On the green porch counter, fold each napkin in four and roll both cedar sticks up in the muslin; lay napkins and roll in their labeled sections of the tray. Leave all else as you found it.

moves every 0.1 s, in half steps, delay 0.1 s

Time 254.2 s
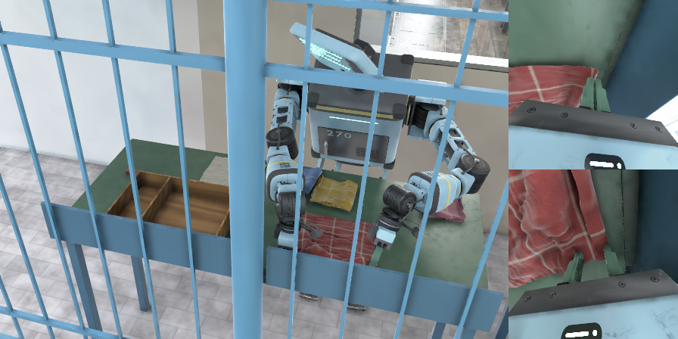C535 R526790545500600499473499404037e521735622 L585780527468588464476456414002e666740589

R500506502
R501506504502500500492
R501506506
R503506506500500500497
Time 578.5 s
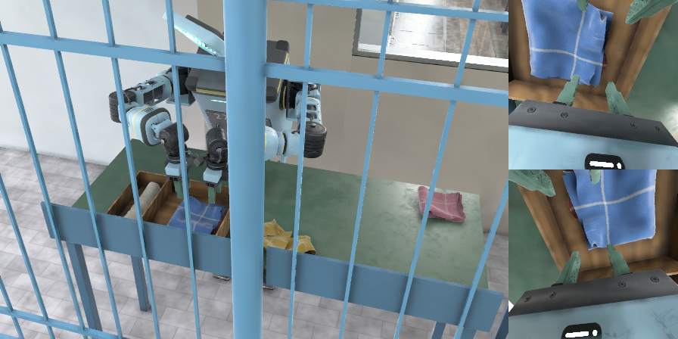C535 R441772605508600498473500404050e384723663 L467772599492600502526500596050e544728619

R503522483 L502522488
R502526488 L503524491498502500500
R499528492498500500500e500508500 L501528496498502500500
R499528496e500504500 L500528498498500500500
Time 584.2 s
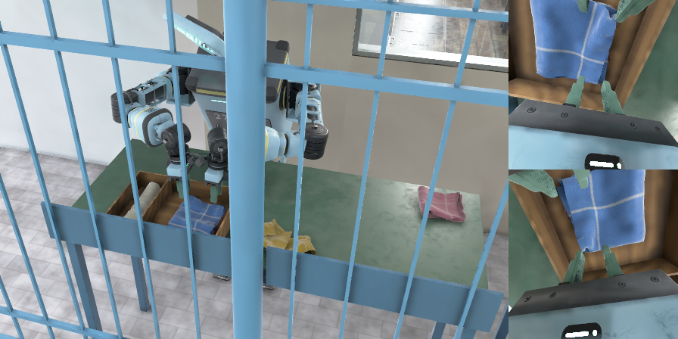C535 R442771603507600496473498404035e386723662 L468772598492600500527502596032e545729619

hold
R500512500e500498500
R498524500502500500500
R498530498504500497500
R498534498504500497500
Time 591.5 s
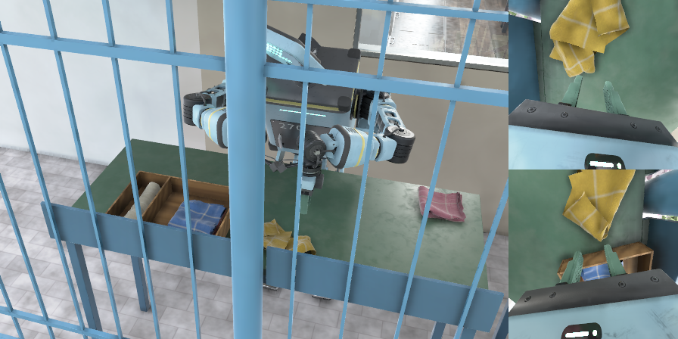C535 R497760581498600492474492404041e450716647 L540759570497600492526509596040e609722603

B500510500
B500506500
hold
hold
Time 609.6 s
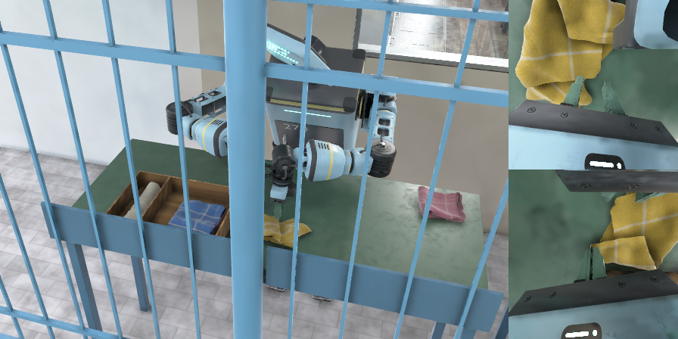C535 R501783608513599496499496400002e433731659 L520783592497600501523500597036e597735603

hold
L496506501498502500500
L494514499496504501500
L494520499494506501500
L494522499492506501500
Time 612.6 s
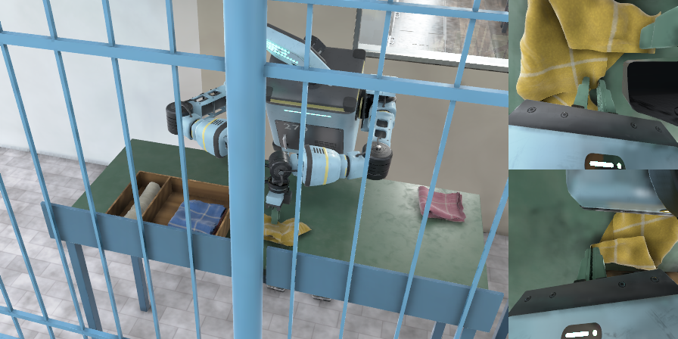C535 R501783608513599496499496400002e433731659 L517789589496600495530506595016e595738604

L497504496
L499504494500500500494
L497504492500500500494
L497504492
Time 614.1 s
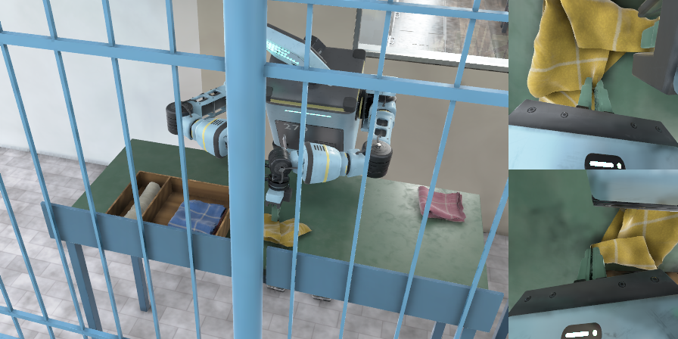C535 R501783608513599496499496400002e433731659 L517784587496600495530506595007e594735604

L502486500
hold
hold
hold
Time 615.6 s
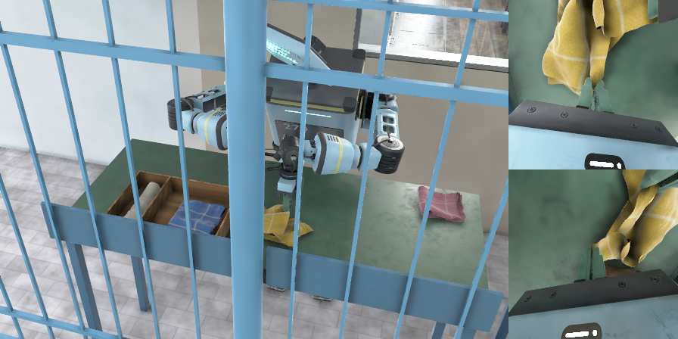C535 R501773608509599495521493402002e435727658 L526773586497600494529506596007e602731602

R502462500497476507500 L534468499e528478498
R502460500497476507500 L536466498e534482499
R502462502497474507500 L536466500498498500500e532484499
R502460502497474507500 L536462500e535480501
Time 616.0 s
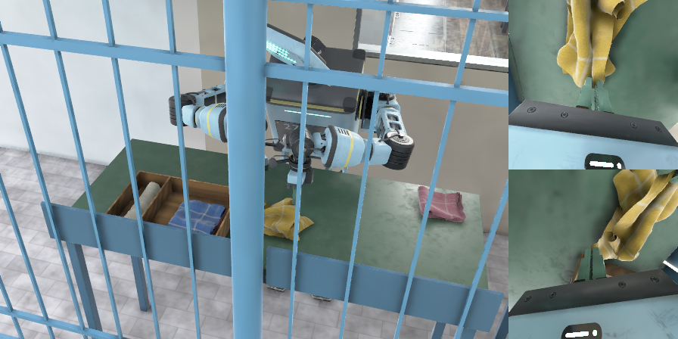C535 R501765608505600494539493408002e437722657 L534766586497600493529507596007e609727602

R502462502497476507500 L537464502
R502462502497476507500 L537464502498500500500
R505464503497476507500 L535466503
R505466503497478507500e510474498 L531466503498500500500
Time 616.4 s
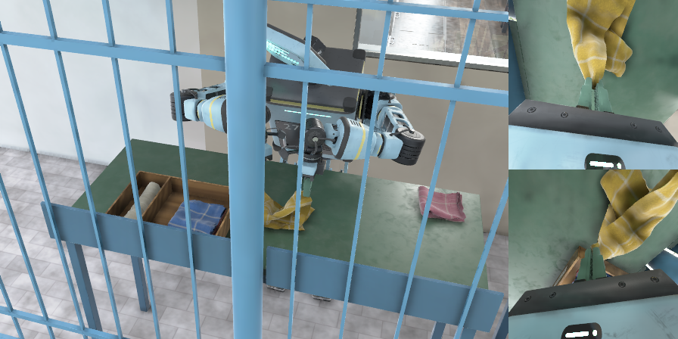C535 R502757608501600492556493417002e439718656 L542758587497600491528510596007e617723602

R503470504497480505500 L529468506498498500500e530470508
R503472504499480504500 L529470506e530460509
R503474504499482504500 L527472506
R503474504497482505500 L525474504498500500500
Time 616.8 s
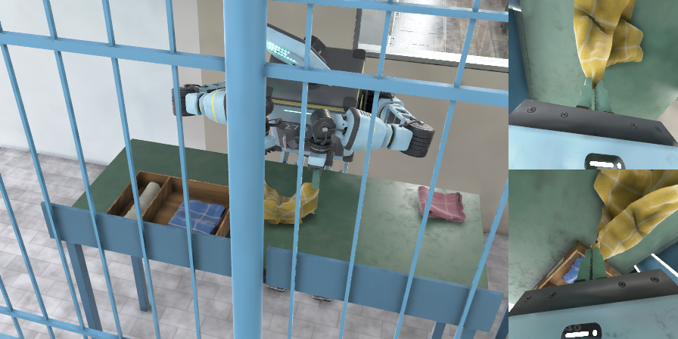C535 R502750609499600490568494427002e440713656 L548751588497599490527511596007e623717603

R503476504497484505500 L523476504
R503480504499486504500 L521478505
R502488502500492502500 L511486504
R500496500500496500500
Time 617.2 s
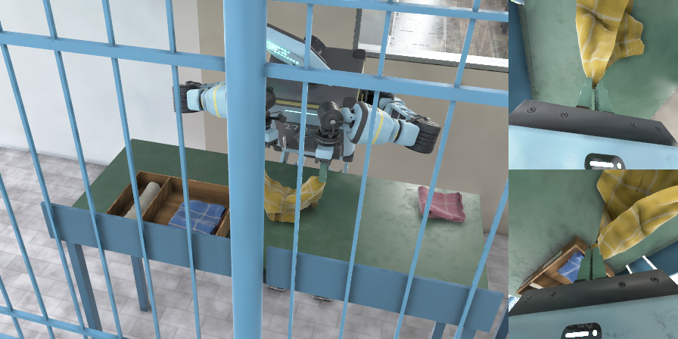C535 R503745610497599488576495435002e441711656 L553746589496599489527512596007e628714605

L500500500
hold
hold
R500486500498496502500 L506486501498500500500e509480507
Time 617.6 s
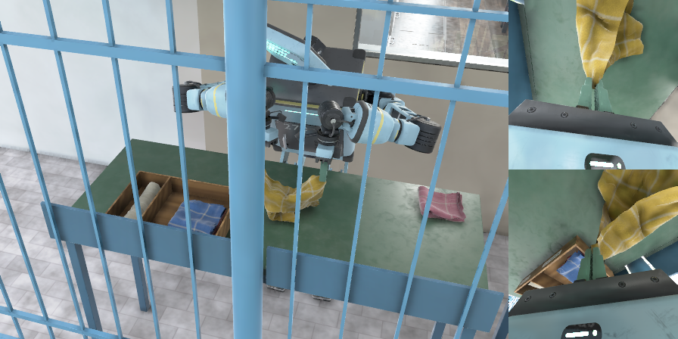C535 R503745610497599488576495436002e441710656 L553746589497599489527512596007e628714605

R500474502498492502500 L513472504e518462513
R503466506498488502500e506468509 L518464509498500500500e516466512
R503464506498488502500e506458513 L520466511498500500500e518476511
R503462508498488502500e506464511 L522464511498500500500e518484509
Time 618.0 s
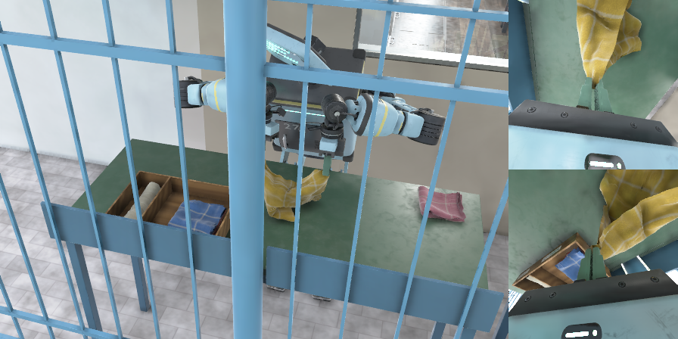C535 R503740610496599487580495441002e442707657 L556740591496599487527513595007e631709607

R504462510498486502500e505476507 L522460513498500500500e518482511
R506458513498484502500 L523460517498500500500e521474515
R505458517499484504500 L523458519496500501500e526462522
R507458519499482504500 L523456521e523466521
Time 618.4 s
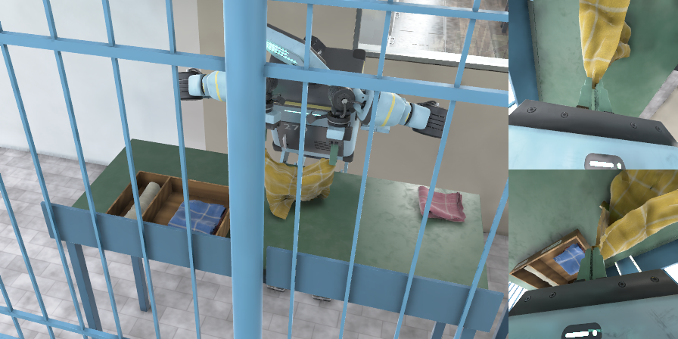C535 R504731613496599485586496450002e443701659 L561732594496599486527515595007e635704609

R507460519499482504500 L524458525498500500500e521476517
R507460521498484502500 L524462525
R508462523498486502500 L524464527
R508466525500488502500 L523466529500500500500
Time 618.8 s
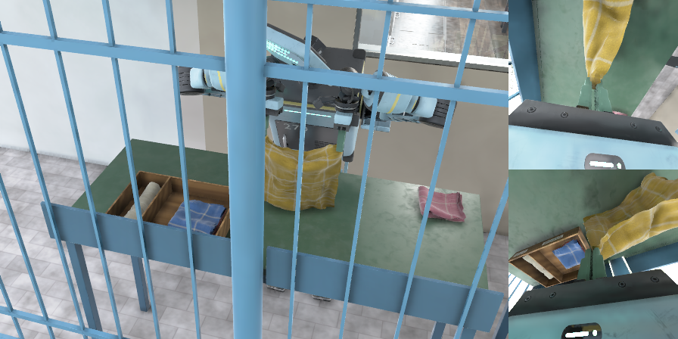C535 R506722617496599483592497461002e444696661 L566723599495599484527517595007e639698613

R510470527500488502500 L521468529
R509474529500488502500 L518474527
R509476529500490502500 L517476528
R508478527500492502500 L515478528
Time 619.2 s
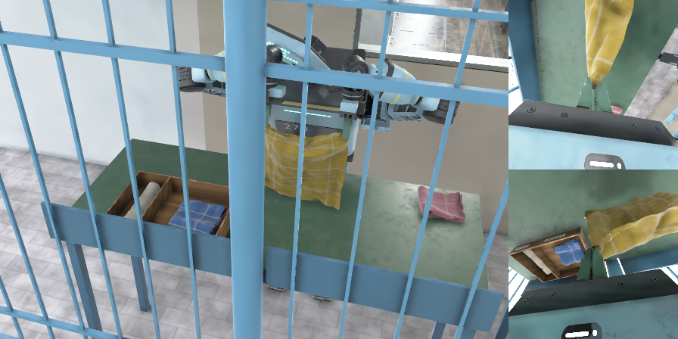C535 R507716623496598483595499469002e445693662 L570717605495599484527517595007e642695616

R508482525502492502500 L514482526
R504488515 L508488515
hold
hold
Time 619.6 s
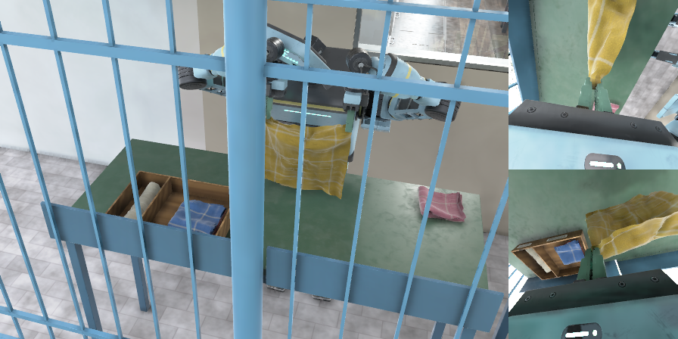C535 R509713628495599483596500473002e446691663 L573713610495599484527517595007e644694618

hold
hold
hold
hold
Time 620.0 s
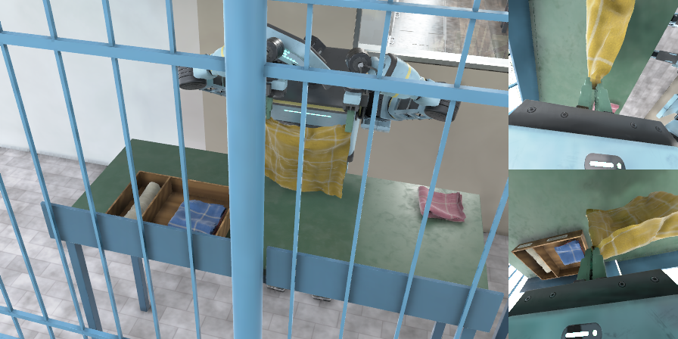C535 R509713628495599484596500473002e446691663 L573713610495599484527517595007e644693618

hold
hold
hold
hold
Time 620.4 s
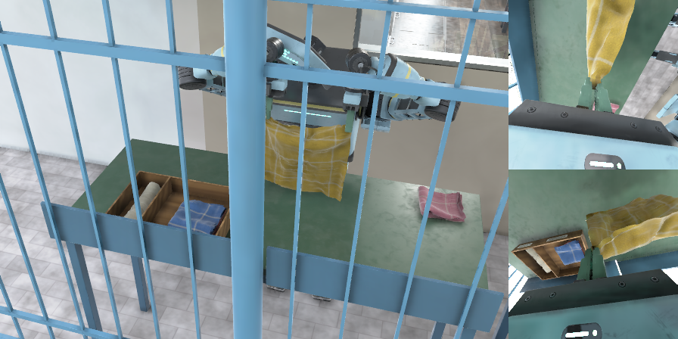C535 R509713627495599484596500473002e446691663 L573713610495599484527517595007e644694618

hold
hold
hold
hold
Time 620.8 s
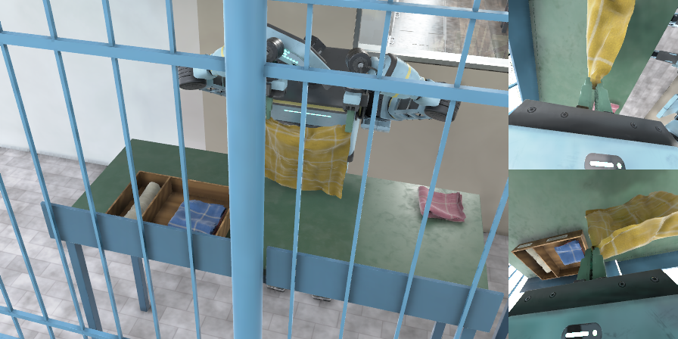C535 R509713627495599484596500473002e446691663 L573713610495599484527517595007e644694618

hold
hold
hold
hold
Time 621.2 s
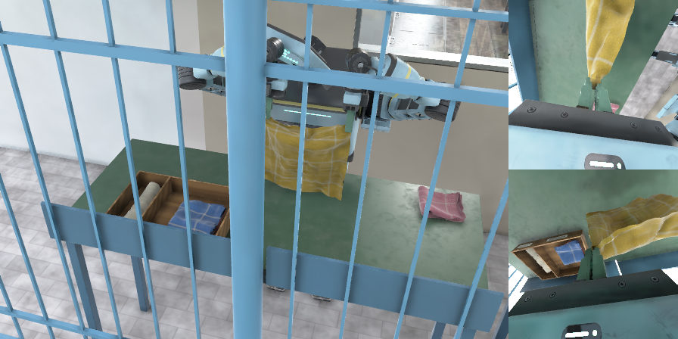C535 R509713627495599484596500473002e446691663 L573713610495599484527517595007e644694618

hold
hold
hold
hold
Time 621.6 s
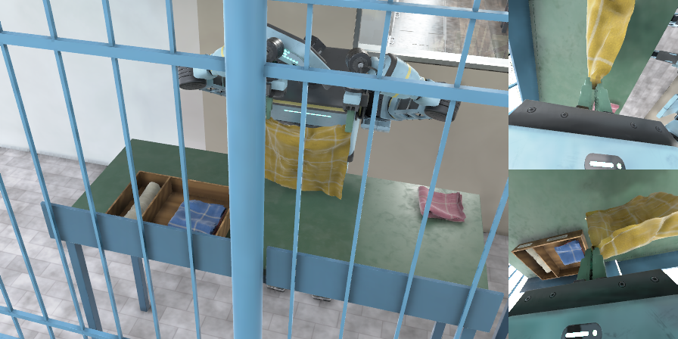C535 R509713627495599484596500473002e446691663 L573713610495599484527517595007e644694618

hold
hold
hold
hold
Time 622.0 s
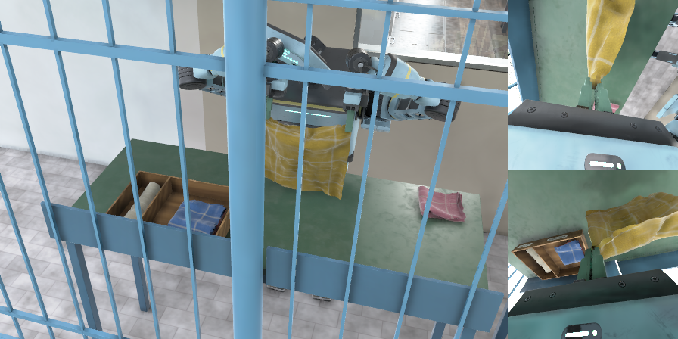C535 R509713627495599484596500473002e446691663 L573713610495599484527517595007e644694618

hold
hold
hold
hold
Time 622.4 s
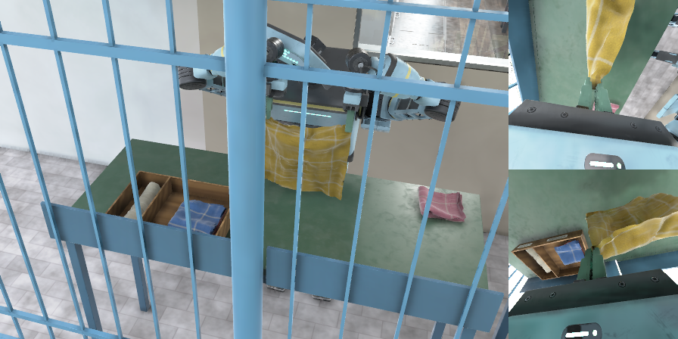C535 R509713627495599484596500473002e446691663 L573713610495599484527517595007e644694618

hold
R498512502 L504512497
R494524501e486508504 L507524493e514510502
R493530497502500500500e488512502 L505530491502500500500
R497528492e491514497 L500528490
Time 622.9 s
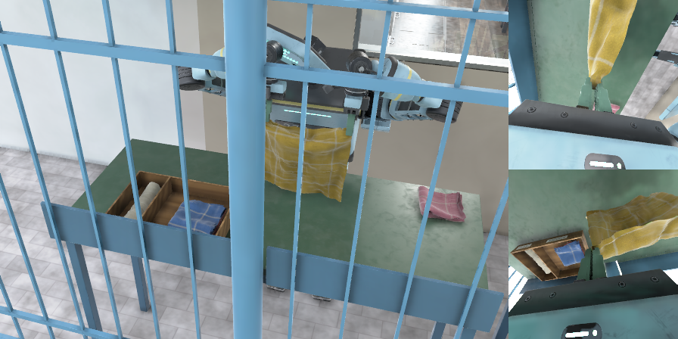C535 R508716627495599484596500473002e445692663 L573717609495599484527517595007e645695618

R496528485502498500500 L496526485502500500500
R494524477 L493524479
R492522473 L492524475
R492524473 L492524473
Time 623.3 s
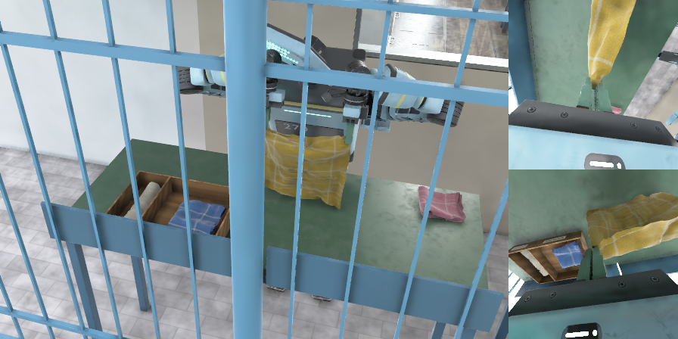C535 R507722624496599485596500474002e443695662 L572722605495599485527516595007e646698616

R492524473502500500500 L491524471502500500500
R491526471 L491526471
R491528469e500504498 L491528471502500500500
R491528469502500500500e497494507 L491528469
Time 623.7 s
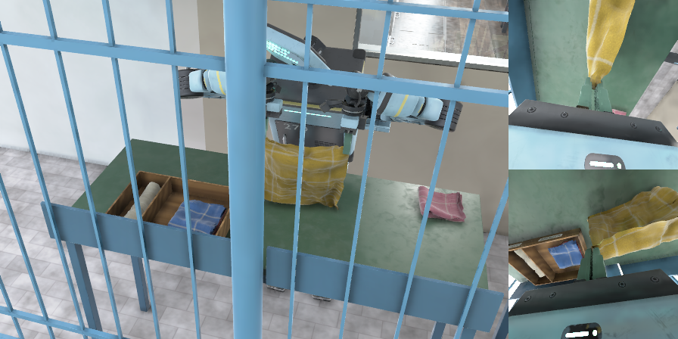C535 R505727618496599486596500474002e443699660 L571728599496599486527514595007e645701614

R489526469 L491528469502500500500
R491528467502500498500 L491530467
R490532465 L490532465502500498500
R490534463502500500500 L490532463502500498500e489510492
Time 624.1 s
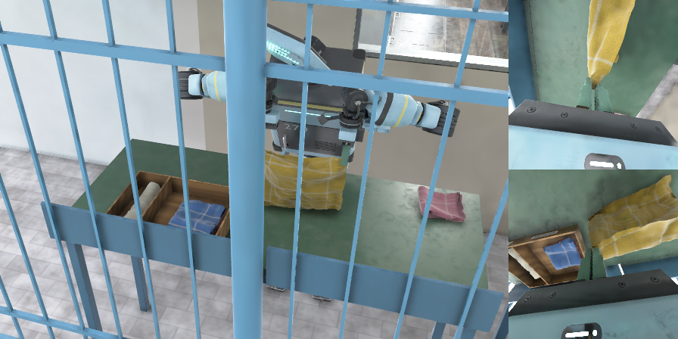C535 R503733611497599488596499473002e443700659 L569734592496599488527513595007e643705612

R488532461502500500500 L488532461502500500500
R488532459502500500500 L488532459502500500500
R487534455502500500500e512514484 L487534457502500500500
R487534455 L487534455502500500500
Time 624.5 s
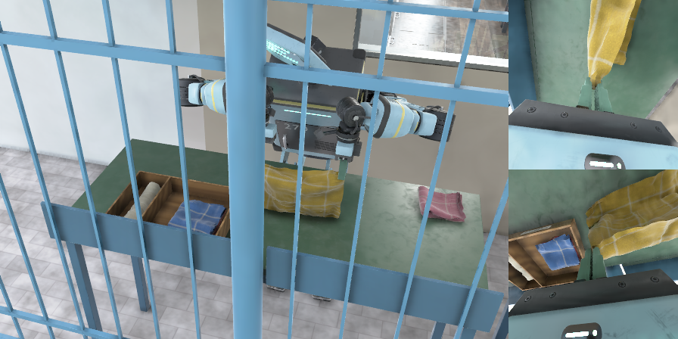C535 R501740602497599490596500473002e444705656 L566741583497599490527511596007e639708610

R488534461502500500500 L490534459
R491536467 L491534467
R494538477 L493536479502500500500
R496538486500500500500 L496540486
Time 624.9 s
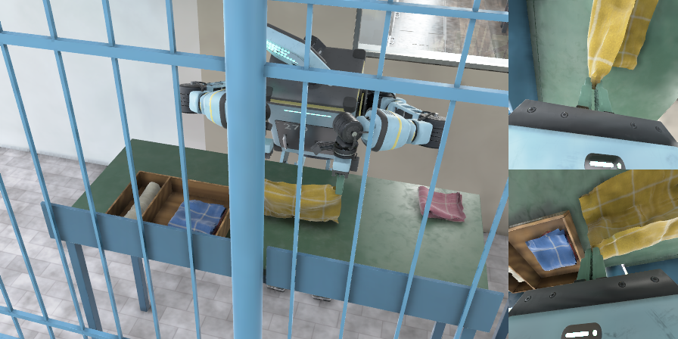C535 R498748594498600491596500473002e446709653 L564749575497600491527510596007e636712607

R497542494 L497544494
R500544500 L500544500e504514497
R503542506502500500500 L501542506
R504538512e490514504 L504538512502500500500
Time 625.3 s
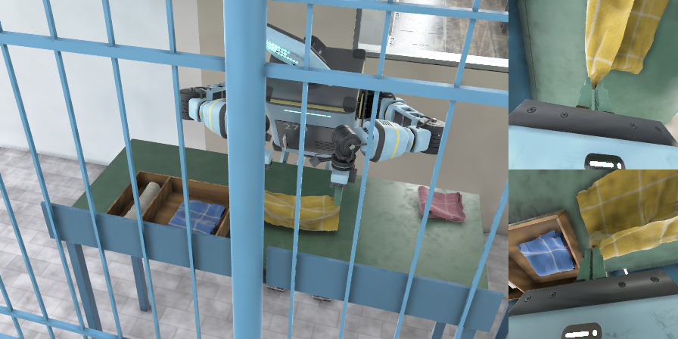C535 R498757593498600491596500473002e445714652 L564758574497600492527509596007e635716606

R505536519e489510506 L507534519
R506532525502500500500 L508530527
R509528529 L509530529502500500500
R509526529 L508526527
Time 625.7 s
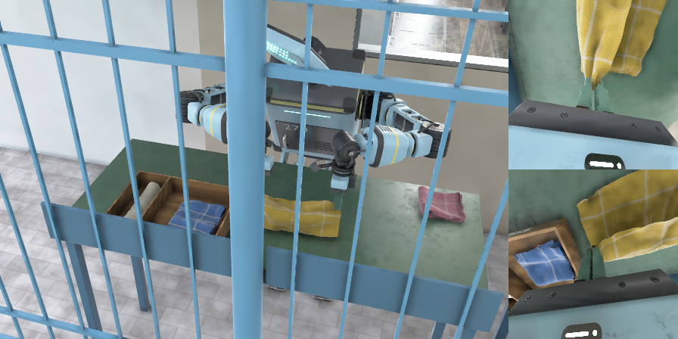C535 R499765597498600493596500473002e443717653 L565765579498600493527508596007e638720606

R508526525502500500500 L506526525
R508526523 L506524525502500500500
R506524523502500500500 L508524523e510504502
R506522523502498498500 L508522523502500500500
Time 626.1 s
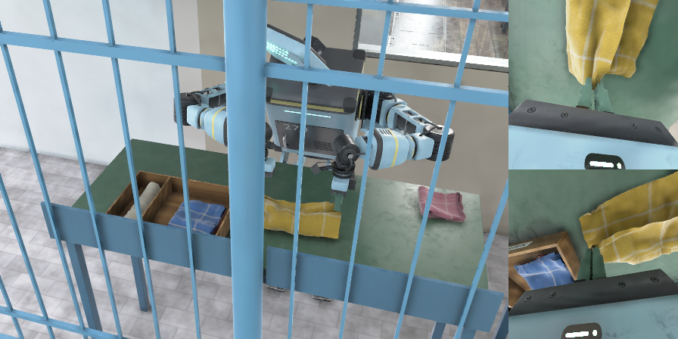C535 R501770603498600494596500473002e441719654 L566771584498600494527506596007e641722607

R508520523 L506520523
R507520521502500500500 L505520521502500500500
R504510512 L504512514
R501504504
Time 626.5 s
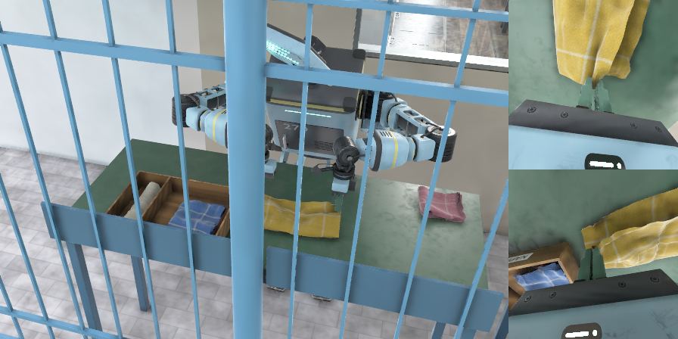C535 R502775607499600495596500473002e439721655 L568775589498600495527505596007e644724608

hold
hold
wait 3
R499506506502498500500 L499506506502498500500
R500512512502496500500 L498514514
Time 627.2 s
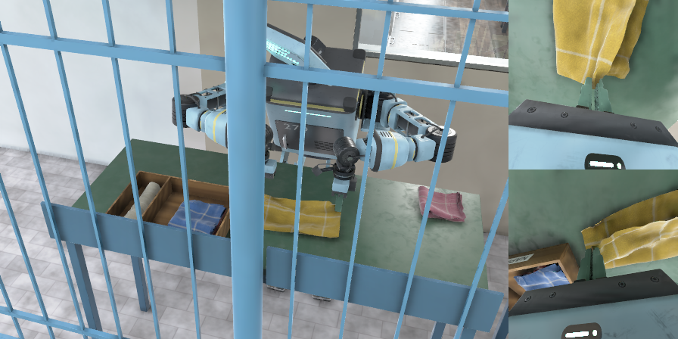C535 R502775608499600495596500473002e439722655 L568775589498600495527505596007e644724608

R499518516504494499500 L499522520504496497500
R499522518504494499500 L501524522504494497500
R499524520504494499500 L500524524504494499500
R499524520504494499500 L500524526504494499500
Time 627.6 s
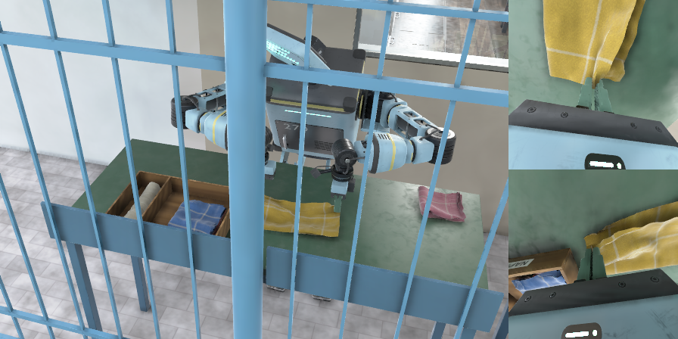C535 R502778611499600497597500477002e438724655 L568779593499600497524503597007e644726607

R501524520e493508505 L500524526504494499500
R501522518502496500500e495502505 L500522526
R501518516502496498500 L501518522502496500500
R501516516502496498500 L501514518
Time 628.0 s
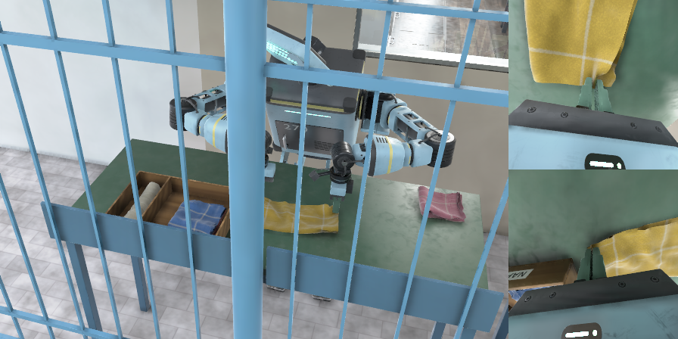C535 R502783615500600499598500480002e437726656 L568784598500600500520501598007e644728607

R500512510 L500510512
hold
hold
hold
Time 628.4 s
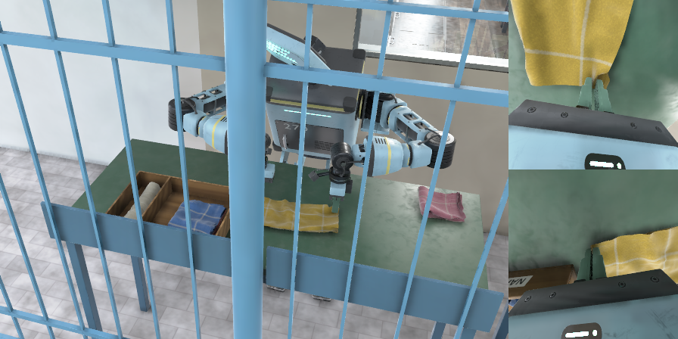C535 R502786617501600500598499482002e435727657 L568786601500600500519500598007e644729607

R498502500 L500500502
R494504501
hold
hold
hold
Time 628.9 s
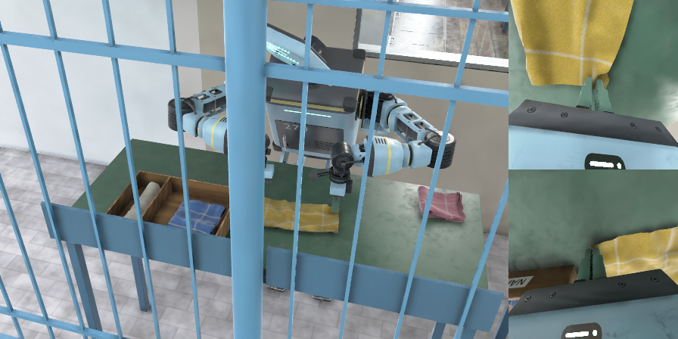C535 R501786617501600500598499482002e435727658 L568786601500600500519500598007e644729607

R496500501500500502510 L503500504500500500508
R494500501500500500515 L503500508500500500516
R492500501500500500500 L502500510
R492500501500500500507 L502500510500500500509
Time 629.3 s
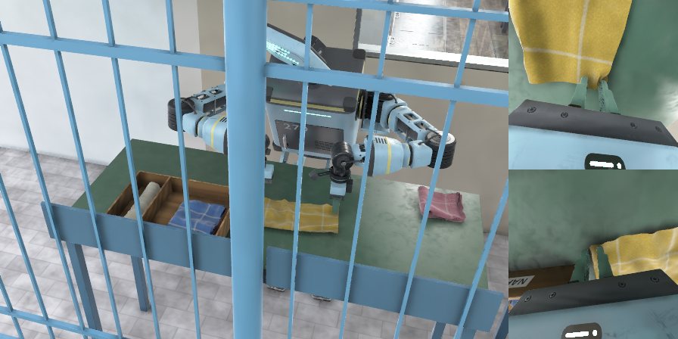C535 R501786617500600500598500482017e435727658 L568787602500600500519500598023e645729608

R492500501 L502500510
R494500501500500500506 L502500510500500500508
R494500501 L502500510
R492500501 L501500508
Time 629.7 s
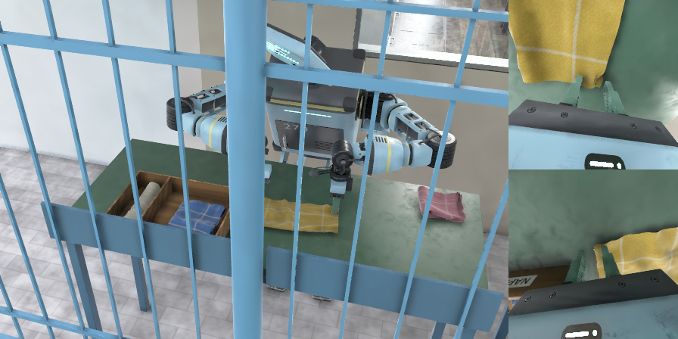C535 R499786618500600500598500482030e434727659 L568787604500600500519500598040e645729608

L501500506
L500500502
hold
hold
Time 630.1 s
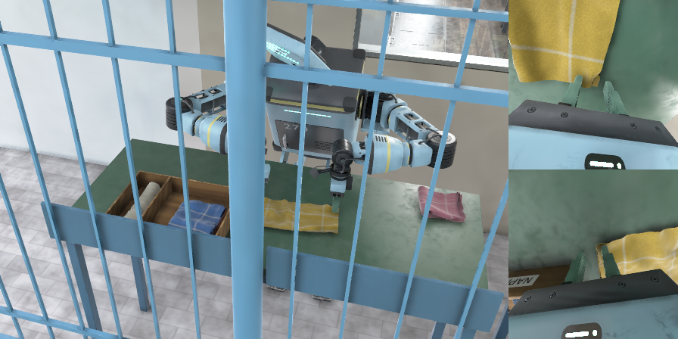C535 R498786618500600500598500482030e433727660 L568787605500600500519500598040e645730608

R500490500 L500490500e498488500
R500478500 L500480500
R500470500 L500470500
R500470500 L500470500
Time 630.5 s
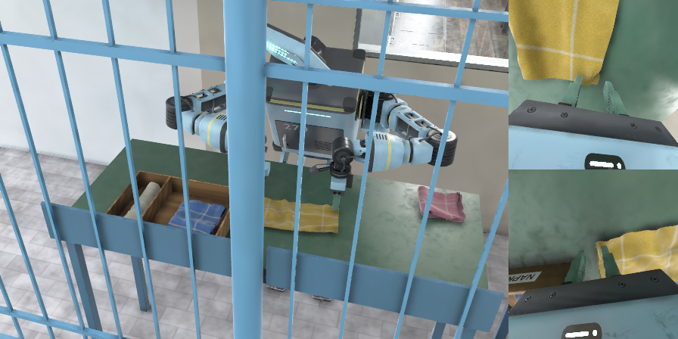C535 R498783618500600500598500482030e433726660 L568784605500600500519500598040e645728608

R500472500 L500472500
R500476500 L500476500
R500486500 L500486500
hold
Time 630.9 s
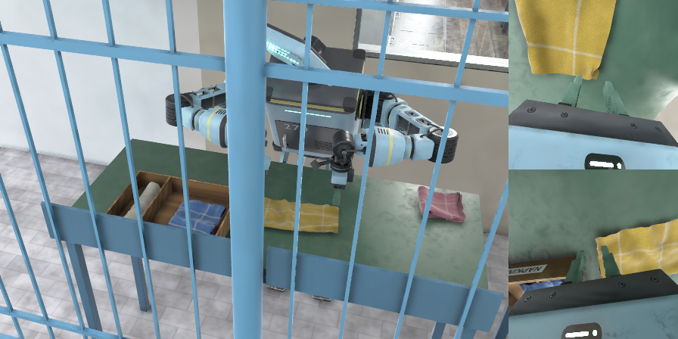C535 R498778618500600500598500482030e433724660 L569778605500600500519500598040e646725608

R500500500
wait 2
L499508496
L499518492500502500500
L496524490500504500500
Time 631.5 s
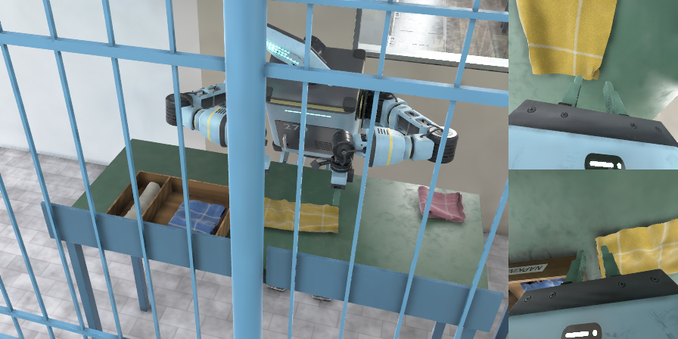C535 R498777618500600500598500482030e433723660 L568779605500600500519500598040e645725608

L497524492
L499524496500504500500
L500524500
L503526504500502500500
